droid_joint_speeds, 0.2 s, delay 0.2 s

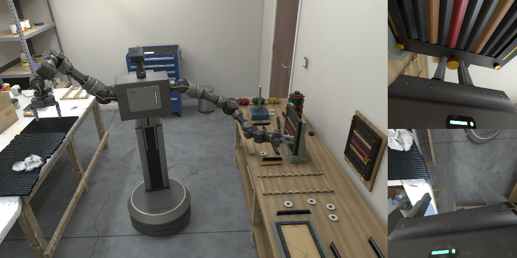R joints -5 140 7 97 -81 49 107, 379 -537 1279, 0 0 -100, 0 100 0, 110. L joints 23 65 -53 51 37 -40 -2, 484 910 957, 44 90 0, 0 0 100, 26. Torso joints 768. Base. Camera 1985 33 2001, -86 13 -49, 18 98 -5

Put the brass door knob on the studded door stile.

[0.00, 0.00, 0.01, 0.00, 0.00, 0.00, 0.01, 0.00, -0.02, 0.01, 0.00, 0.00, 0.00, 0.02, 0.01, 0.65, 0.000, 0.000, 0.000, 0.00]
